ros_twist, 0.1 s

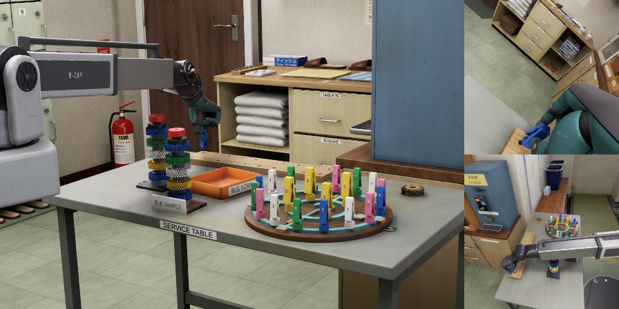R 811 362 72, 1 0 -100, 96 29 1, 0, tips 14 38 121, 16 63 122, 6 33 79, -8 30 71, -16 31 62. Base. Camera -477 -1365 542, 61 75 -24, 77 -63 -3

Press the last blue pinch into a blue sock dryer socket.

twist: {linear: {x: -0.015, y: -0.138, z: 0.110}, angular: {x: 0.01, y: 0.03, z: 0.00}}
gripper: {position: 0.000}
thumb: {thumb_x: 0.002, thumb_y: -0.017, thumb_z: 0.011}
index: {index_x: 0.000, index_y: 0.022, index_z: 0.009}
middle: {middle_x: 0.005, middle_y: -0.002, middle_z: -0.011}
ring: {ring_x: 0.000, ring_y: -0.003, ring_z: -0.010}
little: {little_x: -0.003, little_y: 0.002, little_z: -0.013}
cmd_vel: {linear: {x: 0.000, y: 0.000}, angular: {z: 0.00}}
